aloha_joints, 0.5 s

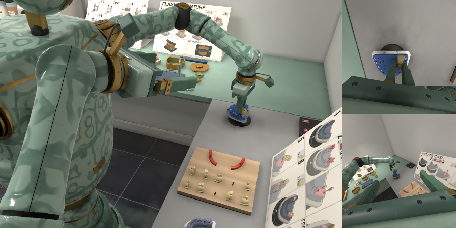R joints 84 38 -44 140 -132 74 24, 370 -1 1287, 43 85 -29, 88 -47 -7, 110. L joints 107 64 -121 85 119 -81 28, 488 459 929, 1 2 -100, -24 -97 -2, 15. Torso joints 343. Base. Camera 548 -469 1533, -29 76 -58, 94 35 0
[1.874, 1.120, -2.119, 1.479, 2.080, -1.420, 0.483, 0.14, 1.469, 0.661, -0.770, 2.451, -2.307, 1.297, 0.412, 1.00, 0.343, 0.000, 0.000, 0.000]

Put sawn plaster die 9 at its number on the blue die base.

[1.857, 1.115, -2.118, 1.471, 2.072, -1.402, 0.474, 0.00, 1.469, 0.661, -0.771, 2.450, -2.307, 1.297, 0.412, 1.00, 0.343, 0.000, 0.000, 0.000]
